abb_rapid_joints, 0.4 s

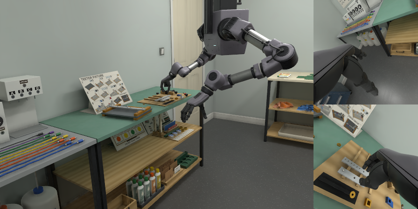R joints -43 50 122 -4 -62 87, 293 -484 97, 1 0 -100, 71 -71 1, 29, tips 15 25 124, 22 69 125, 5 69 126, -11 40 66, -27 38 60. L joints -47 62 130 7 -43 56, 320 389 133, 0 0 -100, -100 0 0, 96, tips 15 12 123, 26 -105 124, 5 -106 125, -16 -106 122, -40 -102 103. Torso joints 638. Base. Camera 693 1580 541, -15 -95 -26, -99 16 -4
T_ROB_R: MoveAbsJ [-43.2,50.3,121.8,-3.5,-62.4,87.3], vmax, fine, tool0;
T_ROB_R: g_MoveTo 29.0;
T_ROB_R: Set_thumb [15.0,25.1,124.0];
T_ROB_R: Set_index [22.4,69.0,125.4];
T_ROB_R: Set_middle [5.0,69.1,125.5];
T_ROB_R: Set_ring [-11.3,40.1,65.7];
T_ROB_R: Set_little [-27.0,37.6,59.6];
T_ROB_L: MoveAbsJ [-47.5,61.7,130.3,7.2,-43.2,56.3], vmax, fine, tool0;
T_ROB_L: g_MoveTo 96.0;
T_ROB_L: Set_thumb [15.0,12.0,123.1];
T_ROB_L: Set_index [25.9,-105.4,124.4];
T_ROB_L: Set_middle [5.0,-106.2,125.3];
T_ROB_L: Set_ring [-16.1,-106.3,121.7];
T_ROB_L: Set_little [-39.7,-102.0,103.2];
Set_torso [638.3];
Set_base [0.0,0.0,0.0];

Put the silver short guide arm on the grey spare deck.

T_ROB_R: MoveAbsJ [-37.2,40.3,118.0,-5.3,-62.3,77.3], vmax, fine, tool0;
T_ROB_R: g_MoveTo 28.5;
T_ROB_R: Set_thumb [15.2,25.1,124.0];
T_ROB_R: Set_index [22.2,68.4,125.6];
T_ROB_R: Set_middle [5.0,68.9,125.6];
T_ROB_R: Set_ring [-11.3,40.4,66.3];
T_ROB_R: Set_little [-27.1,37.1,59.6];
T_ROB_L: MoveAbsJ [-48.5,63.5,130.1,6.0,-42.3,58.9], vmax, fine, tool0;
Set_base [0.1,0.0,0.0];
